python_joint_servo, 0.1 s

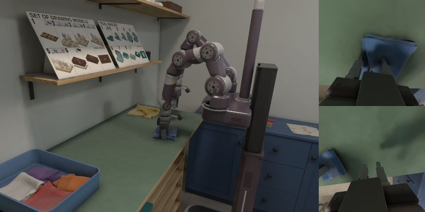R joints 2 42 -1 126 1 12 -4, 394 -200 990, 1 0 -100, 1 -100 0, 26. L joints -13 19 76 73 57 13 -31, 359 75 879, 4 -21 -98, 19 -96 21, 51. Torso joints 830. Base. Camera -82 1281 1463, 36 -89 -29, -92 -39 5
right.servo_j([0.036, 0.732, -0.025, 2.206, 0.020, 0.218, -0.065])
right.gripper.move(0.026)
left.servo_j([-0.230, 0.328, 1.330, 1.269, 0.994, 0.235, -0.547])
left.gripper.move(0.051)
torso.move(0.830)
base.move(0.000, 0.000, 0.000)

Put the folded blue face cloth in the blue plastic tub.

right.servo_j([0.036, 0.732, -0.025, 2.205, 0.020, 0.219, -0.065])
left.servo_j([-0.227, 0.312, 1.376, 1.226, 1.026, 0.251, -0.578])
left.gripper.move(0.046)
